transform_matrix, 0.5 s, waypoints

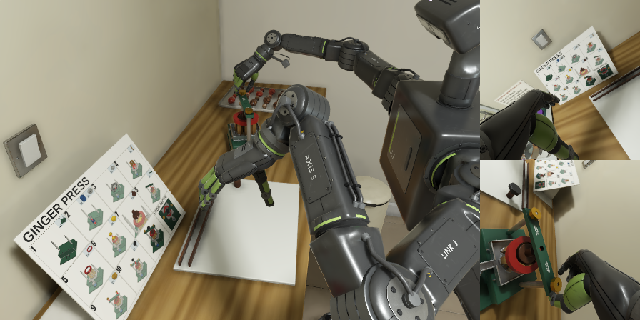R 521 -604 208, 27 -25 -93, 71 71 1, 23, tips 15 20 124, 15 73 125, 6 44 74, -10 40 66, -22 40 59. L 449 195 307, 0 0 -100, -100 0 0, 96, tips 15 12 123, 21 -106 124, 4 -106 125, -13 -107 122, -28 -104 102. Base. Camera 385 726 736, 9 -84 -54, -99 -11 -1
right matrix: -0.656 0.706 0.266 0.521 0.659 0.708 -0.253 -0.604 -0.367 0.009 -0.930 0.208; gripper: 0.023; thumb: 0.015 0.020 0.124; index: 0.015 0.073 0.125; middle: 0.006 0.044 0.074; ring: -0.010 0.040 0.066; little: -0.022 0.040 0.059
left matrix: 0.001 -1.000 -0.003 0.449 -1.000 -0.001 0.000 0.195 0.000 0.003 -1.000 0.307; gripper: 0.096; thumb: 0.015 0.012 0.123; index: 0.021 -0.106 0.124; middle: 0.004 -0.106 0.125; ring: -0.013 -0.107 0.122; little: -0.028 -0.104 0.102
base: 0.000 0.000 0.000

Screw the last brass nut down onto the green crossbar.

right matrix: -0.639 0.736 0.223 0.519 0.693 0.677 -0.249 -0.606 -0.334 -0.004 -0.942 0.205; gripper: 0.011; thumb: 0.015 0.029 0.124; index: 0.015 0.064 0.125
